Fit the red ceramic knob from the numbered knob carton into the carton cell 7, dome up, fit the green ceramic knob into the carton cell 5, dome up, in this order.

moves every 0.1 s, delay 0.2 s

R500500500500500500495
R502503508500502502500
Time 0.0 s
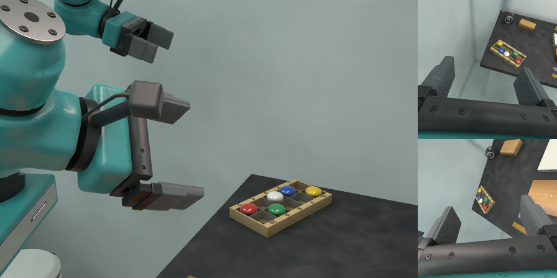C521 R496549366580536548516564425094 L478544494591536481476509403094

R506507520500506505491
R510510529499510508500
R511512532499512510496
R510512533499514511500
R508511529498514511495
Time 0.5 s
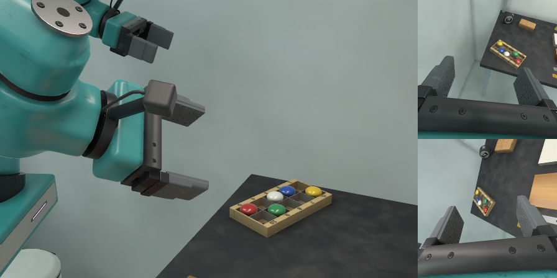C521 R499553375581543539502564423081 L478544494591536481477509403094

R506510523499511509500
R504507514499507505500
R502504509499505503500
R502503508500505503500
R503504508500505503500
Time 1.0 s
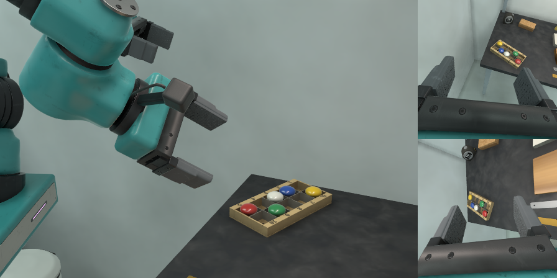C521 R503557388580556521477561424076 L478544494591536481476509403094

R503503508500504503500
R503503510500505505495
R505506515499509508500
R507509519499512511496
R507510522499513511500
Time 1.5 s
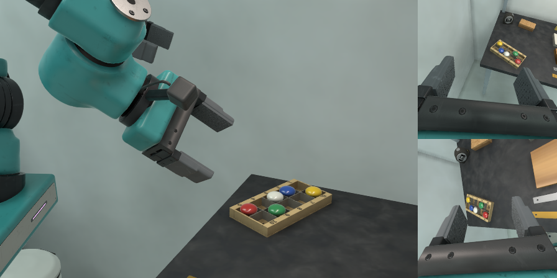C521 R505560394576564511462558428071 L478544494591536481476509403094

R506510523499514511495
R507510523499514511500
R507511522499514511495
R506511521499514511500
R506511522499514511496
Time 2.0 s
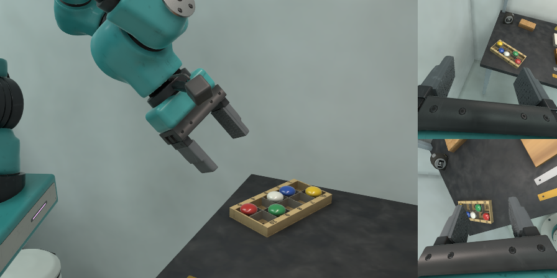C521 R509565405563577493436547439058 L478544494591536481477509403094

R506511522499513510500
R507512523499514511495
R506513523499514511500
R506514523499514511496
R507516524499514511500
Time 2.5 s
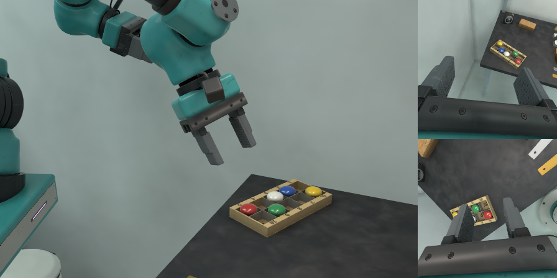C521 R512572418540589477413529461048 L478544494591536481477509403094

R507517523499514511495
R507519525499514511500
R507523526499513510500
R508529526499513510500
R507532523499512509500
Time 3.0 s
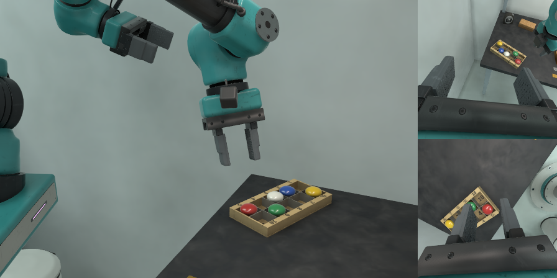C521 R516581430516593468402511484039 L478544494591536481477509403094

R504531515499507506500
R502525508500503503500
R501513503
hold
hold
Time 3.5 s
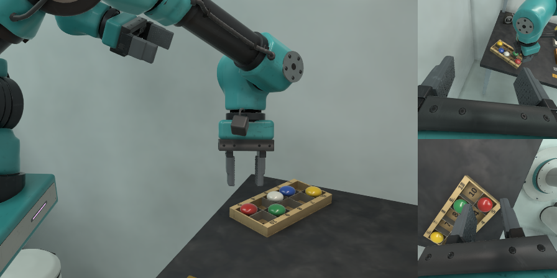C521 R518596439500594466400499498039 L478544494591536481476509403094

hold
R504507496
R507514492
R506518493
R503518497
R501516499
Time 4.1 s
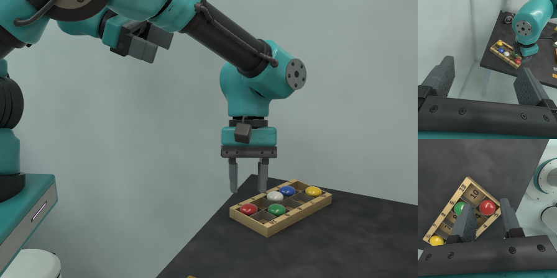C521 R520600437500594466400500498039 L478544494591536481476509403094

R500512499
R500507500
R500504500
hold
hold
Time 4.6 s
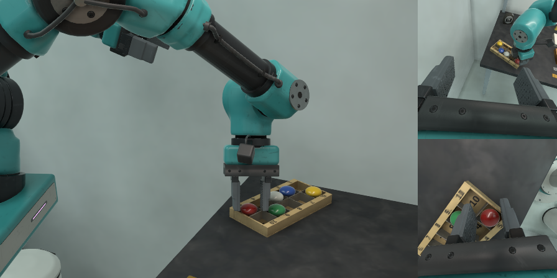C521 R520606437500594466400500498039 L478544494591536481476509403094

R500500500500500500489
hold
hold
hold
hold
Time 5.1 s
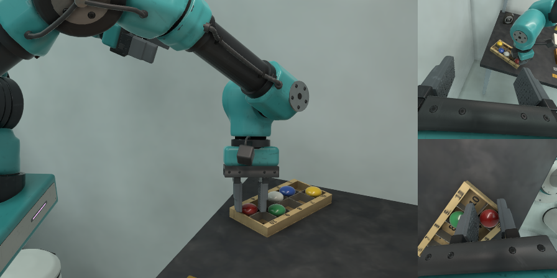C521 R520607437500594466400500498031 L478544494591536481476509403094

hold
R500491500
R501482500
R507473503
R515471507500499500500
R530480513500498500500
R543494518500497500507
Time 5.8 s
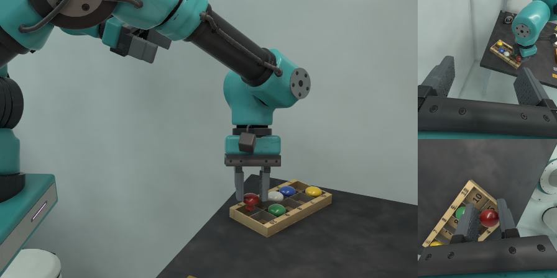C521 R522600437501594466400500498031 L478544494591536481476509403094

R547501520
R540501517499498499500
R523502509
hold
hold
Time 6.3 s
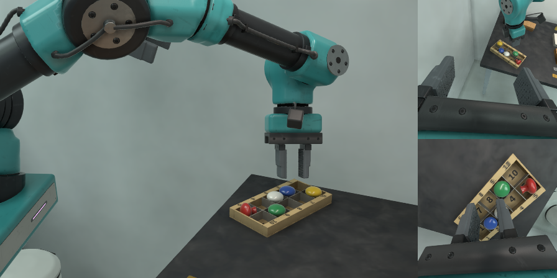C521 R542594446501594466400499494028 L478544494591536481477509403094

hold
R496500498498493497500
R492501496496487493500
R491501496495484492500
R493501497495484492500
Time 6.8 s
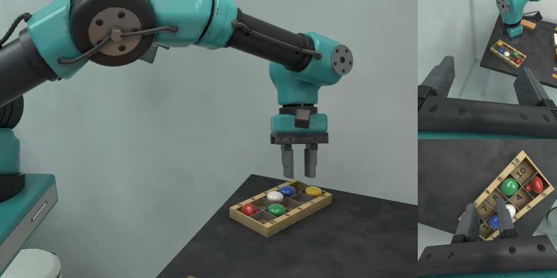C521 R543595446505593465401501490028 L478544494591536481476509403094

R494500497495484492500
R494501497495483492503
R494501498495483491500
R494500498494484491500
R495500498495484492500
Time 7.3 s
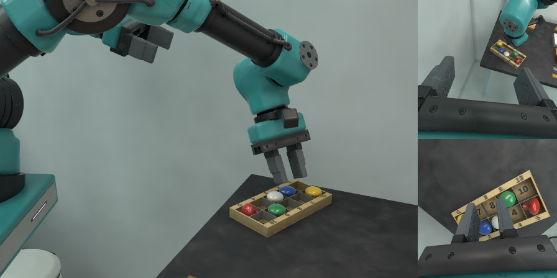C521 R539595444533586462411515456028 L478544494591536481476509403094

R495500498495484492500
R495500499495484492500
R495500500495484492500
R495499499495484492500
R494500499494484491500
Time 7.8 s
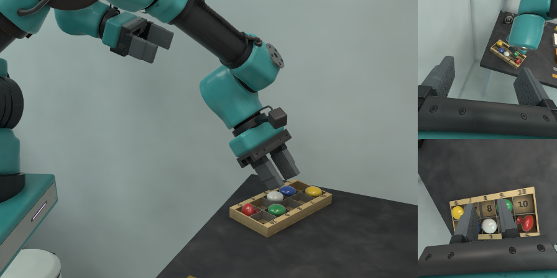C521 R536595443555576467429521432031 L478544494591536481476509403094

R494500498494484491503
R494500499495484492500
R494500499495484492500
R494500500495484492500
R494500499495484492500
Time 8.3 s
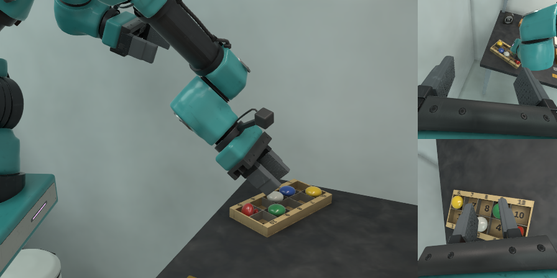C521 R533595443575563480457522413034 L478544494591536481476509403094

R494500498494484491500
R493501498494484491500
R493501499495484492500
R492500499495484492500
R492500499495484491500
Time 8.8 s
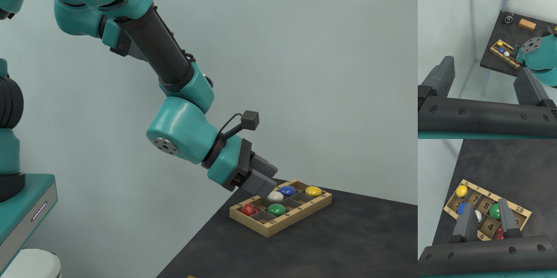C521 R529596442588548501492516402034 L478544494591536481476509403094

R491501498495484491500
R490501498495483491500
R489501498495483492500
R489502497495485492500
R493501498497491495500
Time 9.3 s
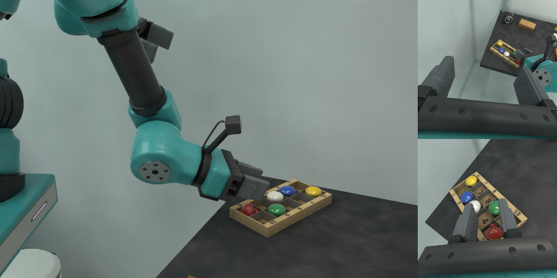C521 R524596441590535525524505403034 L478544494591536481476509403094

R497501500
hold
hold
R500508501500499500505
R500515503500498500500
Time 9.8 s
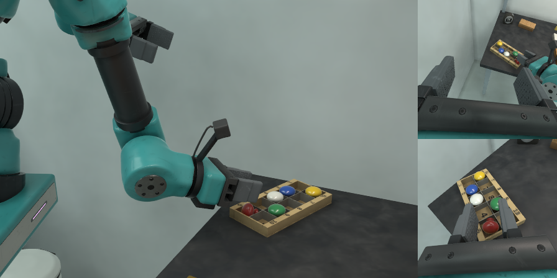C521 R522596441589531533535500406034 L478544494591536481476509403094

R500516503
R499513501
R500508500
R500504500
hold
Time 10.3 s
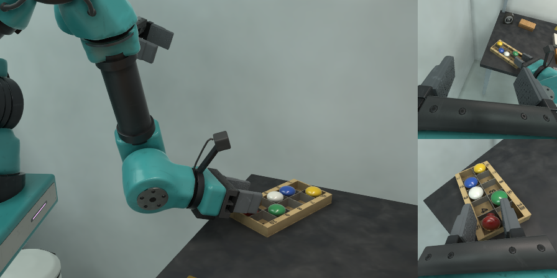C521 R521603442588531535537500407039 L478544494591536481476509403094

hold
R500500500500500500487
hold
hold
hold
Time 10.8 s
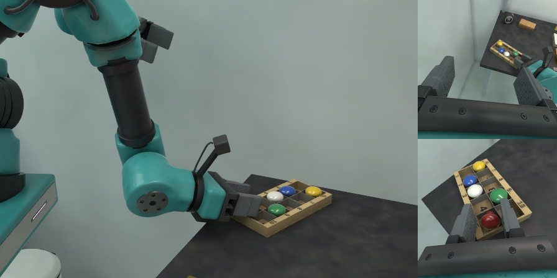C521 R521604442588531535537500407030 L478544494591536481476509403094

hold
hold
R500490500
R500481500500501501500
R502480499502506504500
R504484498505511508500
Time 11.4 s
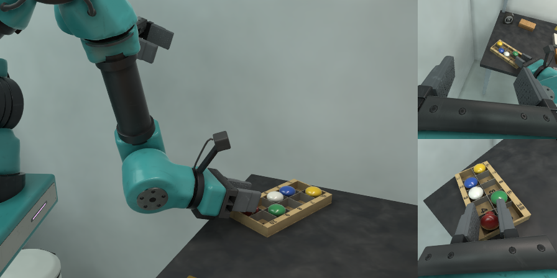C521 R521600442588532534536500407029 L478544494591536481476509403094

R506487500506513510500
R507491500506514510500
R509493502506514510500
R510497502505514510500
R510500502505514510500
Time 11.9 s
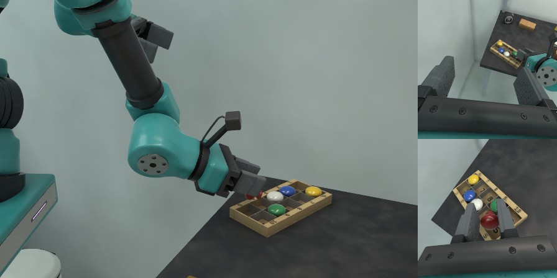C521 R524593442588542519515513402029 L478544494591536481476509403094

R510501502506514510500
R510501501506514511500
R510501501506514511500
R508502501506513510500
R508502502506513510500
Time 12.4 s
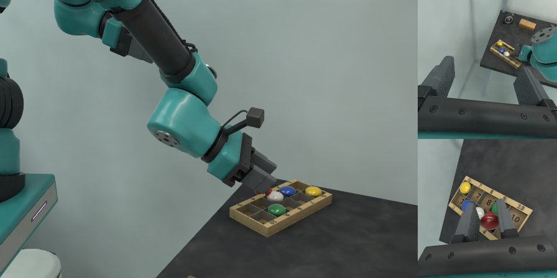C521 R530593442581558502485524404029 L478544494591536481476509403094

R508502501506514510500
R508502501506514510500
R508502501506514511500
R508502501506514511500
R507502502506513510500
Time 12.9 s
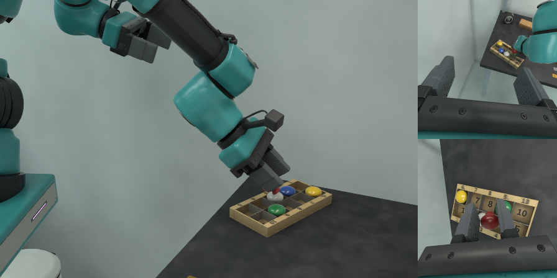C521 R534594443568572489456529415029 L478544494591536481476509403094

R506502502506513510500
R507502501506513510500
R507502502506514510500
R507502503506514510500
R507502502506513510500
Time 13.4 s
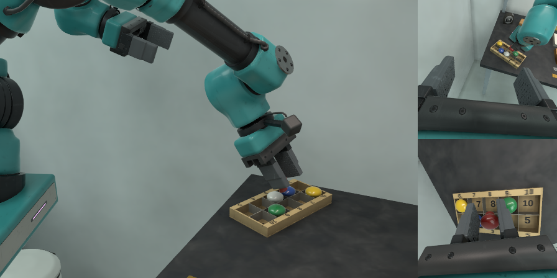C521 R538595444549585483431526432029 L478544494591536481476509403094

R507502501506513510500
R507502502506514510500
R508502503506514510500
R508502503506513510500
R508502503506514510500
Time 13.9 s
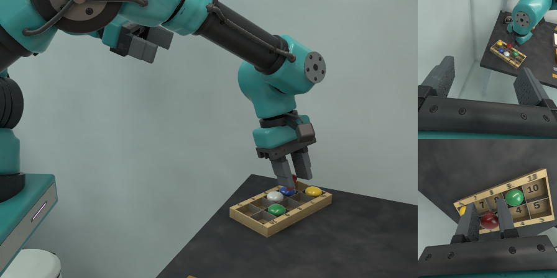C521 R542596445527595483412517456029 L478544494591536481476509403094

R509503504506514510500
R508507504505513510500
R508510504505513509500
R504507502503508506500
hold
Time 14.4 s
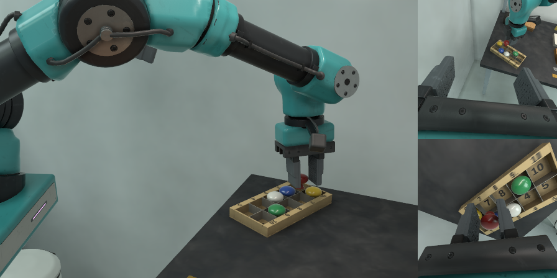C521 R547599447503599490401502484029 L478544494591536481476509403094

R500500500
hold
R500502500
R500509498
R500516496
R500518496
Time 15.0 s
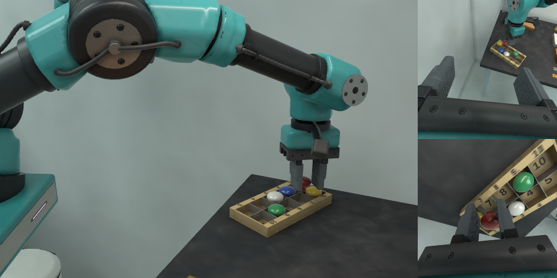C521 R547601447501600491401500486029 L478544494591536481476509403094

R500514498
R500509499
R500504500500500500509
hold
hold
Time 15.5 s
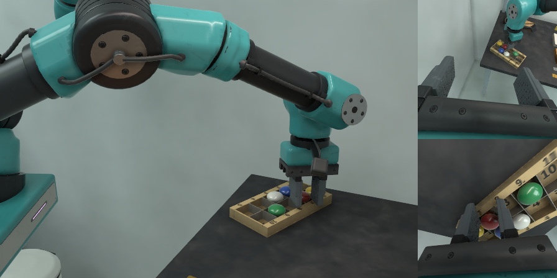C521 R547608446501600491401500485029 L478544494591536481476509403094

hold
hold
hold
R500492500
R499483499499499499500
R493475495494497498500
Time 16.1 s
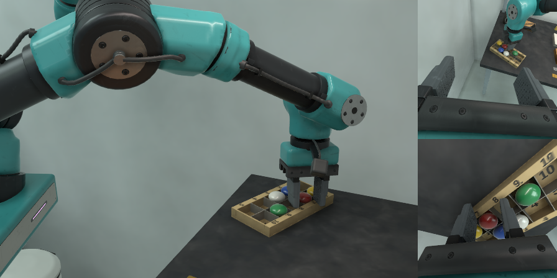C521 R547608446501600491401500485038 L478544494591536481476509403094

R487476490489495498500
R481483485487493498500
R477493481487492497500
R478501483489494498500
R483505488492496499500
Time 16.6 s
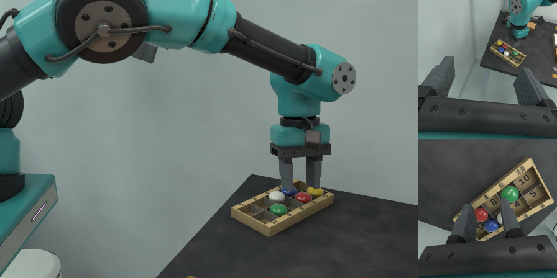C521 R542598442505597478402501478038 L478544494591536481476509403094

R491505493
hold
hold
hold
R500509500
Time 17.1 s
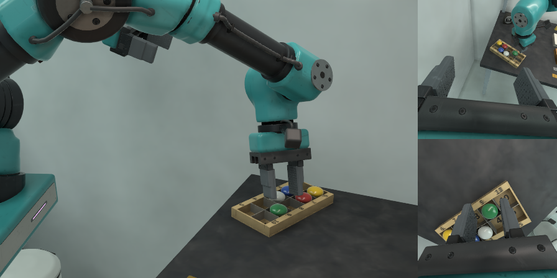C521 R535599436510594468404500472038 L478544494591536481476509403094

R500517501
R500517500
R500513500
R500508500
R500504501
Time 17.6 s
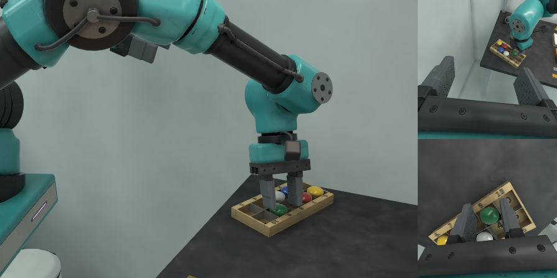C521 R535605436509594468404500472038 L478544494591536481476509403094

hold
R500500500500500500490
hold
hold
hold
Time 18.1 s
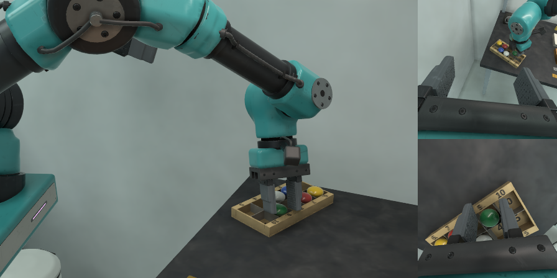C521 R535606436509594468404500472032 L478544494591536481476509403094

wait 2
R500493500
R500484500
R497475500
R491473501
R478480502
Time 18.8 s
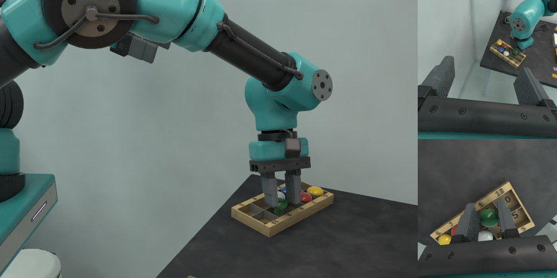C521 R534600436509594468404500472031 L478544494591536481476509403094

R468494501
R474506501
R484512501
R493510501
hold
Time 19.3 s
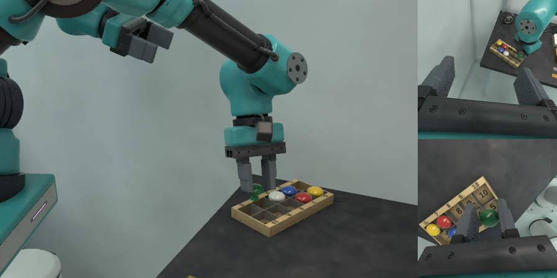C521 R523597437510594468404500472031 L478544494591536481476509403094

hold
hold
R500509500
R500517500
R500518500
R500512501
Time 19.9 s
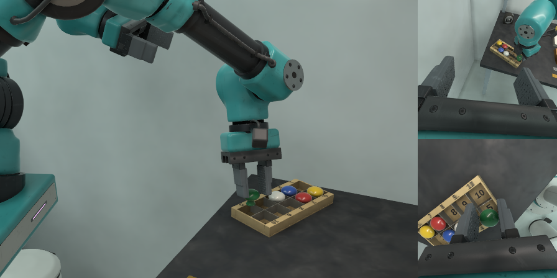C521 R522600437509594468404500472031 L478544494591536481476509403094

R500508500
R500504500499499500508
hold
R501500500500500500500
hold
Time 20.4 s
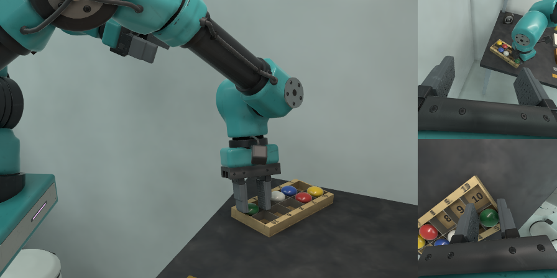C521 R522607437509594467404500471039 L478544494591536481476509403094

R500500500
hold
hold
R500489500
R500477500500500500518
R498465500
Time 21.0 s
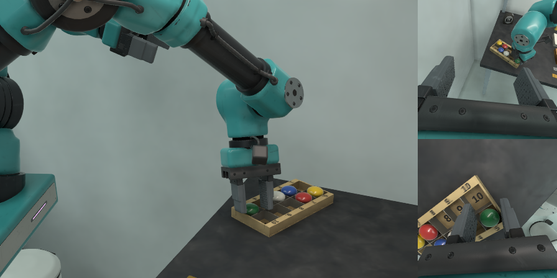C521 R522606437509594467404500472039 L478544494591536481476509403094

R496458499499500499533
R490454497498500499500
R484456496498500500533
R480462495498500500500
R481473495
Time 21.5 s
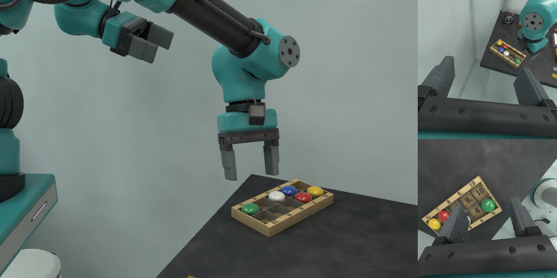C521 R520588437510593466404500472070 L478544494591536481476509403094

R488486497
hold
R499500500
hold
hold
